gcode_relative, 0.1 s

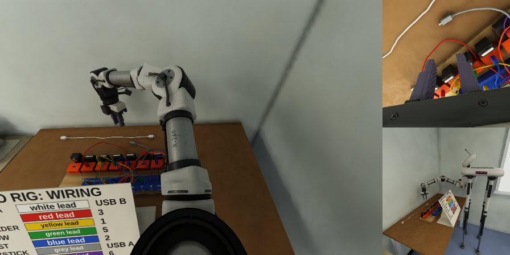R 773 327 985, -8 5 -100, -51 -86 0, 30. Base. Camera 250 -3 1482, 69 -3 -72, -4 -100 0

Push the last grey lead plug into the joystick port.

G91 G1 X1.3 Y-4.0 Z-5.6 A0.5 B0.8 C-4.2 S29.6
